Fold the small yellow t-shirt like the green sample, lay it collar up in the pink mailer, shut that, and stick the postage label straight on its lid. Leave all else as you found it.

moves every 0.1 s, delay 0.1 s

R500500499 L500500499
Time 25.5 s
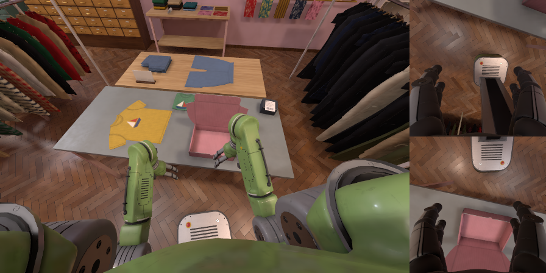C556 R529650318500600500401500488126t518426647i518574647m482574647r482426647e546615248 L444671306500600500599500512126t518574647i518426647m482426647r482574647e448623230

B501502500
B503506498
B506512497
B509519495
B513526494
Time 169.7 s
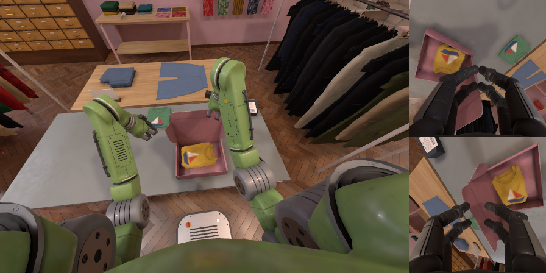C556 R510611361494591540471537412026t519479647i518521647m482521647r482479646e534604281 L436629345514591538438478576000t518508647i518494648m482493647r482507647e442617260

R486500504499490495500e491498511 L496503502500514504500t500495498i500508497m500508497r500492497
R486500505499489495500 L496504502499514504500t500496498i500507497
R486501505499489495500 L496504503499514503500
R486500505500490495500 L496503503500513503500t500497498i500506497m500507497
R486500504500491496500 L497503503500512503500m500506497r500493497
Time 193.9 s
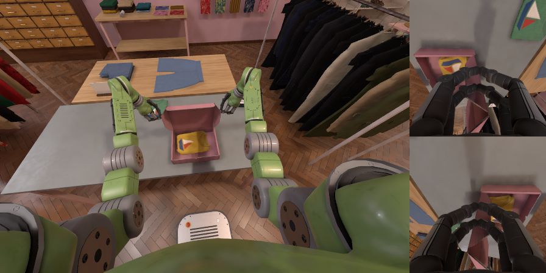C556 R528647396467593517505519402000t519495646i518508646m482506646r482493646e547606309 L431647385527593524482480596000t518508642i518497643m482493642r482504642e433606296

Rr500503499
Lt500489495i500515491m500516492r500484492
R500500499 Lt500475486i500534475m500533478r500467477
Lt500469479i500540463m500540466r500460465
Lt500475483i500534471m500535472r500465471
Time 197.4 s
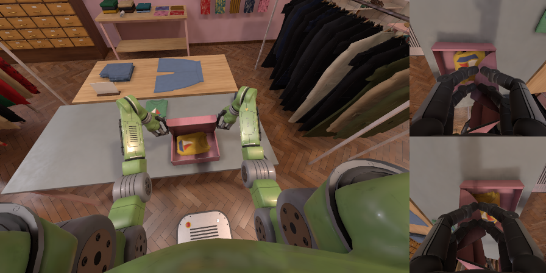C556 R522655374467593516505519402000t519495646i518508646m482506646r482492646e545619290 L442655364528593523482481597002t518512643i518494645m482490644r482508644e440619277

R500503495 L501503495t500469479i500540464m500540466r500459465
Rm500496499 Lt500477485i500533474m500533475r500467474
Lt500484490i500525482m500525484r500475483
Lt500491495i500517490m500516491r500483490
Lt500497498i500508496m500507496r500492496
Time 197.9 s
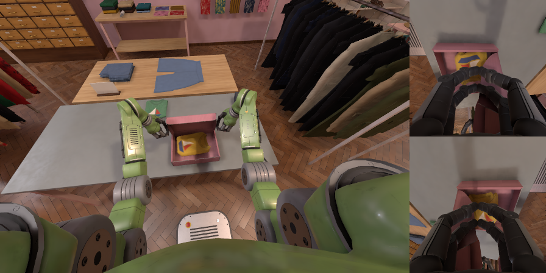C556 R522656372467593516505518402000t519495646i518508646m482506646r482492646e545620288 L443656363528593523482482597000t518506642i518497643m482495642r482504642e440620276

Lt500504501i500499501m500498501r500501501
Lt500505502i500496502m500496502r500504502
Li500496502
Lt500500501i500499501r500502501
Lt500485494i500519490m500518491r500482491
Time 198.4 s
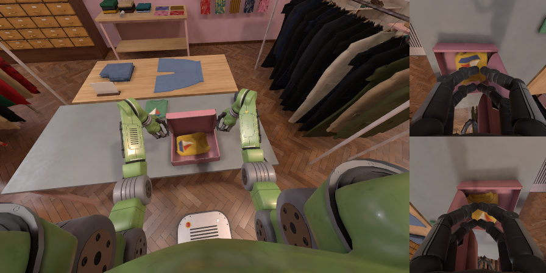C556 R522657372467593516505518402000t519495646i518508646m482505646r482492646e545620288 L443656363528593523482482597002t518512644i518494645m482491644r482507644e440620276

Lt500472485i500536474m500535476r500465475
Lt500469479i500540464m500541466r500460465
Lt500474482i500536469m500536471r500465470
Lt500481487i500529478m500528480r500472479
Lt500488492i500522485m500520487r500480487
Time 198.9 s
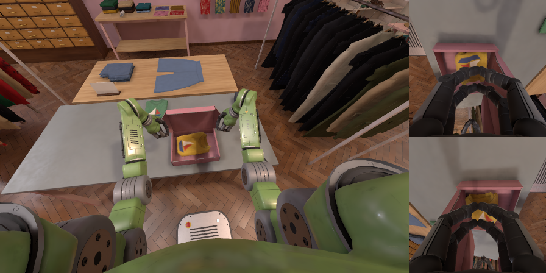C556 R522657372467593515505518402000t519495646i518508646m482505646r482493646e545620288 L443657363528593523482482597000t518506642i518497644m482494642r482503642e440620276

Lt500494496i500513493m500511494r500489494
Lt500501500i500503499m500502499r500498499
Lt500505501i500496502m500496502r500504502
Lt500504501
hold
Lt500486493i500519488m500520489r500481489
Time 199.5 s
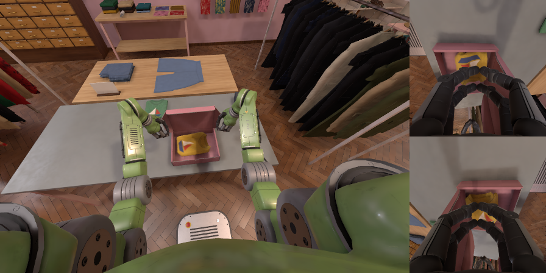C556 R522657372467593515505518402000t519495646i518508646m482505646r482493646e545620288 L443657363528593523482482597001t518511643i518495645m482491644r482507644e440620276

Lt500473484i500536472m500537474r500464473
Lt500470479i500539464m500540466r500460465
Rm500497498 Lt500477486i500532475m500532476r500468475
Lt500485491i500524483m500524484r500476484
Lt500491495i500516490m500516491r500484490
Lt500498499i500507497m500507497r500494497
Lt500504502i500497502m500498502r500503502
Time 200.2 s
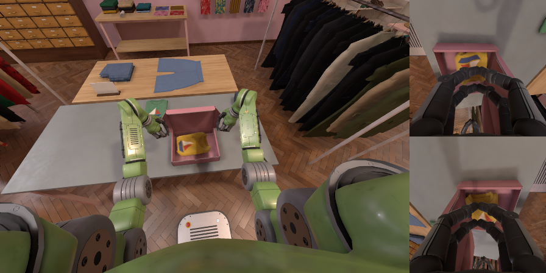C556 R522657372467593515505518402000t519495646i518508646m482506646r482493646e545620288 L443657363528593523482482597000t518507641i518497643m482494642r482504642e440620276

Lt500505502i500496502m500496502r500504502
Li500497502
Lt500493498i500510496m500508496r500491496
Lt500478489i500529481m500528482r500472481
R502499499 L499499499t500468479i500541463m500541466r500459465
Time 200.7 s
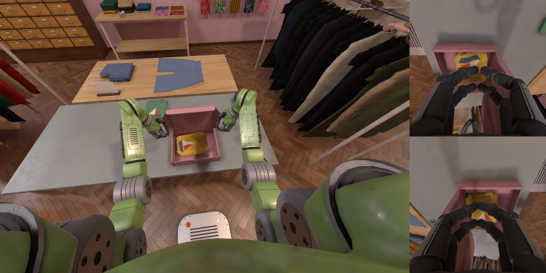C556 R522657372467593515505518402000t519495646i518508646m482506646r482493646e545620288 L443657363528593523482482597000t518511643i518495645m482491644r482506644e440620276

R505498502500500499500 L495498500500500501500t500474482i500536469m500536472r500465471
R507496504 L492496502500500502500t500481488i500529479m500528481r500473481
R508496505500500498500 L490496503t500488493i500521487m500519489r500481488
R509496505 L490496503500500501500t500495497i500512493m500511495r500490495
R509496504501500498500 L491496502499500502500t500501500i500502499m500501500r500499500
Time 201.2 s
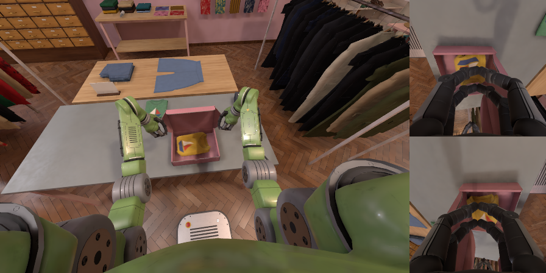C556 R525656374469594515506518402000t519495646i518508646m482506646r482493646e545619290 L440656364526594523482481597000t518506642i518497644m482494642r482504642e439619277

R508496503 L492496501t500505502i500496502m500496503r500504503
Lr500503502
R501499500 L499499499t500501500i500499500m500500501r500500501
Lt500485492i500521487m500522487r500479487
Lt500472483i500537470m500538471r500463471
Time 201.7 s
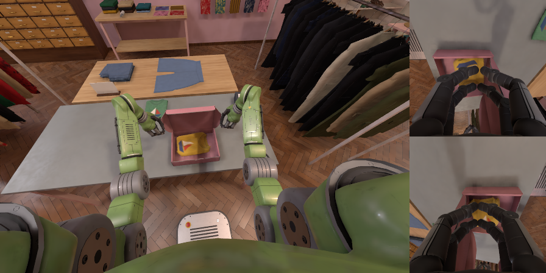C556 R528654376471594516506519402000t519495646i518508646m482506646r482493646e546618291 L436654365525594522483482597002t518512644i518494645m482491645r482507644e438618279

R501499499 Lt500471480i500538465m500539466r500462466
R502498501500499499500t500497500i500501500m500502500r500498500 L498498500500502501500t500482488i500527478m500528478r500472478
R504497503501497497500t500486501i500512501m500514501r500487501 L495497502500503503500t500505499i500499497m500501497r500501497
R506496505501496496500t500479500i500519501m500522501r500479501 L493496504500504504500t500524504i500473505m500476505r500526505
R507495507501495496500t500482500i500518501m500520501r500481501 L492495505500505505500t500527504i500469506m500472505r500530505
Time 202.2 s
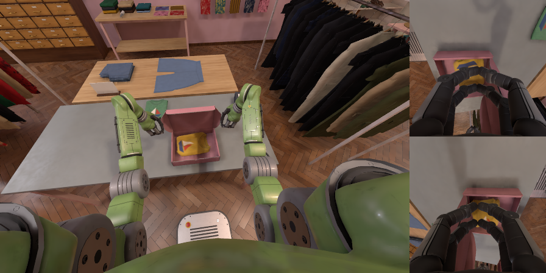C556 R528654376472595516508519402000t519493646i518508646m482507646r482492646e546617293 L436654365524595521485482597000t518507641i518497643m482494642r482504641e438617280

R507494509501494495500i500511500r500488500 L491494507501506505500t500520504i500474506m500476505r500527506
R506495509502494494500m500505500 L492494508501506506500t500506501i500489501m500490501r500516502
R505495509502494494500m500501500r500499500 L493495507500506506500t500499501i500498499r500507501
R503495509502493494500 L495495507500507506500t500497501i500501499m500502500r500499500
R501495509501493494500m500499500r500501500 L497495509500507506500i500502500r500495500
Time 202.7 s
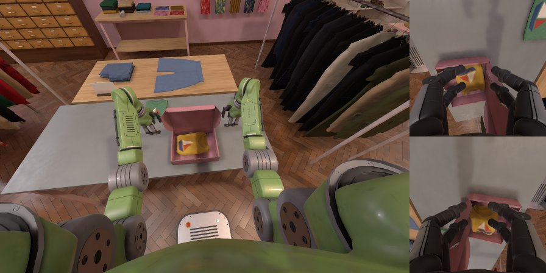C556 R532652382480597515521520404038t519473646i518527647m482528647r482472647e545612297 L431652370516597519498481598046t518531646i518469648m482469646r482535647e437613285

R499496509501494494500 L499496510499506506500t500498500i500502500m500502500r500494499
R498495509501494494500t500501500 L499496510499506506500i500502500m500502500
R498495509500494494500m500499500r500501500 L499496509499506506500t500498500r500497500
R498496510500494494500 L500495509499506506500m500502500r500498500
R498496510501493495500 L499495510499507506500i500501499
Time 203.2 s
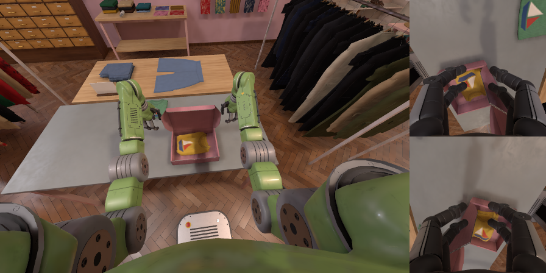C556 R532650387488598515534518407038t519473646i518527647m482527647r482472647e543607303 L429650375508598517511483598042t518529646i518471647m482471646r482529646e438608291

R499496509501494495500 L499496509499506505500
R499496508500495495500 L500496508500505505500i500501500r500499500
R498496506500495496500 L500497507500505504500t500499500i500501500m500501500
R498497505501496497500 L499498505499504503500r500499500
R500499502501498498500 L499498502500502502500r500499500
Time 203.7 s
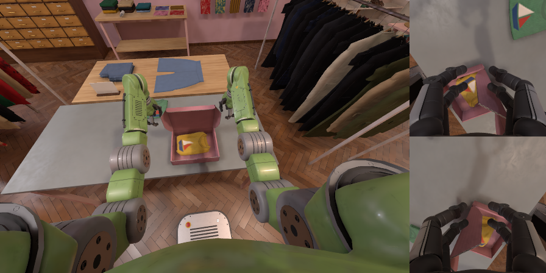C556 R531648393496599513546513412038t519474646i518527647m482527647r482473647e540603309 L429648380500599514525487596039t518527646i518472647m482473646r482527647e439603297

hold
R500499498
hold
hold
hold
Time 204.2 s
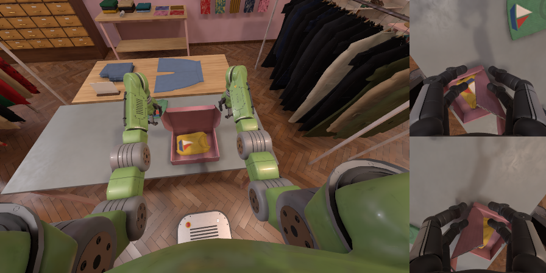C556 R531648394498599514548513413038t519474646i518527647m482527647r482473647e540602309 L428648381498599514526487596038t518526646i518473647m482473646r482527647e440602297

R499500501 L501499502
R497499502 L503499504
R494499503 L504500506
R492499504 L505499507
R491499503 L506499506
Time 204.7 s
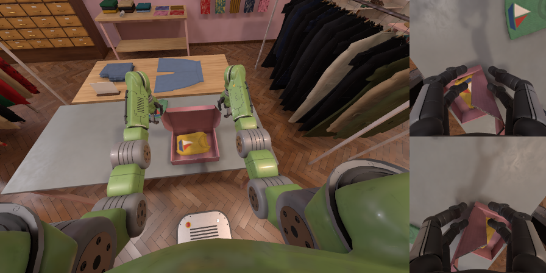C556 R529648395498599514548513413038t519474646i518527647m482527647r482473647e539601310 L430648384498599514526487596038t518526646i518473647m482473646r482527647e440601299

R491499502 L507498505
R491499500 L508499502
R491499498 L509499500
R490499497 L510500499
R490499497 L510499500
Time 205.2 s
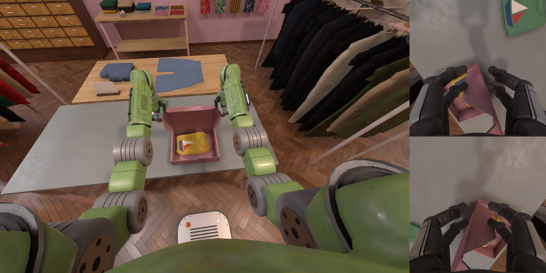C556 R524648396498599514548513413038t519474646i518527647m482527647r482473647e537600312 L434648386498599514526487596038t518526646i518473647m482473646r482527647e442600301

R490499497 L511499500
R490499497 L511499500
R489499497 L511500500m500501500
R490499497m500498499 L511499500
R492499498 L509499499m500502500
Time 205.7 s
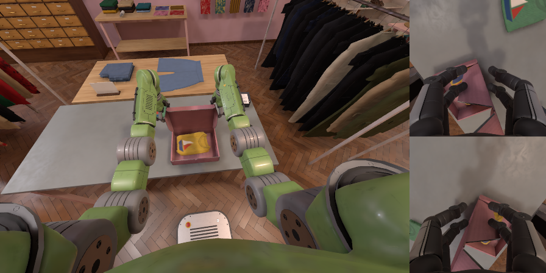C556 R519648396498599514548513413038t519474646i518527647m482528647r482473647e534601312 L439648387498599514527487596038t518526646i518473647m482472647r482527647e444600302

R494499498 L507499499
R496499498m500497499 Lm500503500
Rm500496499
Lm500504499r500499500
Lm500505499
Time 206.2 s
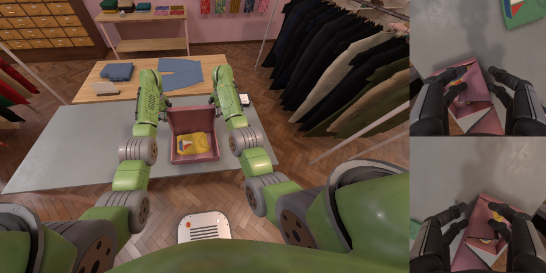C556 R517648395498599514548513413038t519474646i518527647m482528647r482473647e533601312 L442648387498599514527487596038t518526646i518473647m482472647r482527647e445600302

Rm500495499 L501499498
R500499496501500500500 L501500496501500500500
R500499493502500500500 L502500493502500500500m500505499
R500500490502500500500 L503500490502500500500
R500501488503501501500m500496500 L503501488503500500500r500498499
R501501487504501501500 L503502488504500501500r500497499
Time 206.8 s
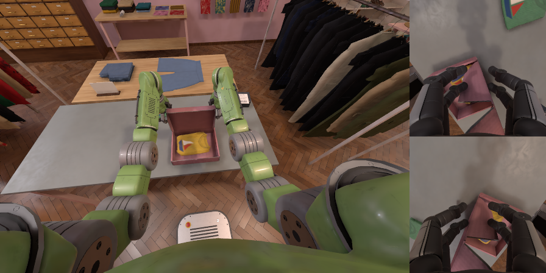C556 R517648393498599516548515414038t519474646i518527647m482527646r482473647e533603308 L442648385498599516527485595038t518526646i518473647m482473647r482528647e446603299

R501501486504500500500m500496500 L503502487504500501500m500505499
R501502486504500500500e502509485 L503502487504500500500r500497500
R501503487504500501500m500496499e503509485 L502503487504500500500
R501504487504500501500e503511485 L502504486504500500500r500496500
R501504487504500501500r500501499e503512484 L502504486504500500500
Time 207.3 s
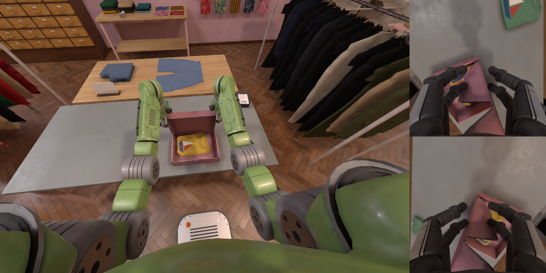C556 R517650387497597524548522415038t519474646i518527647m482526647r482473647e535610299 L443650380497597524527478594038t518526646i518473647m482473647r482528647e447610290

R501504487504500501500m500497499 L502504487504500501500
R501504487504500501500 L502504487504500501500
R502504487505500501500 L502505487504500501500e501510482
R502505487505500500500m500498499r500502500 L502505487505500500500r500495499e501509481
R501506487504501500500 L502506487505500500500
